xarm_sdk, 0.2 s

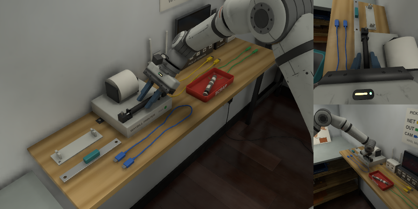R 673 142 956, 1 67 -74, 92 28 27, 28. Camera 26 439 1529, 68 -36 -64, -48 -88 -1
arm.set_servo_cartesian([672.5, 142.4, 955.6, 160.3, -38.1, 119.5])
arm.set_gripper_position(215)

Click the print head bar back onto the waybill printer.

arm.set_servo_cartesian([667.3, 140.6, 972.3, 160.3, -38.2, 120.0])
